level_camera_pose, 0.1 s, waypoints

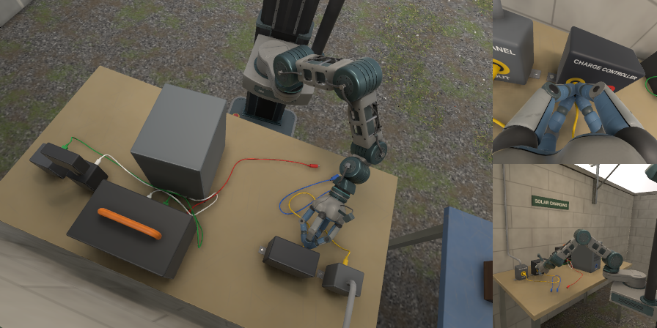R 273 857 139, -47 49 -74, -69 32 65, 3, tips 0 -8 159, 10 0 160, 0 14 155, -13 0 155. Base. Camera 922, 8 90 42, 100 -9 0
R568714285453549426431532565003t500500500i500500500m500500500r500500500 B500500500

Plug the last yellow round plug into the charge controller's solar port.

R567714283455549426430533564000t500515492i478500487m500487493r511500494
